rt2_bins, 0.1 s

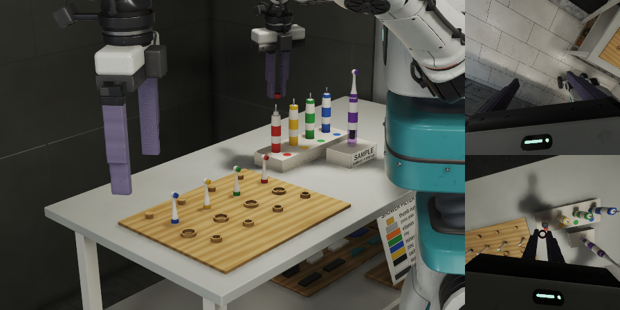R 398 -556 206, 4 -4 -100, -83 -56 -1, 21. L 471 422 392, 0 0 -100, 0 -100 0, 128. Base. Camera 178 1340 769, 16 -92 -36, -99 -17 -2

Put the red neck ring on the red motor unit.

0 128 125 124 128 128 128 255 128 128 128 128 128 128 0 128 128 128
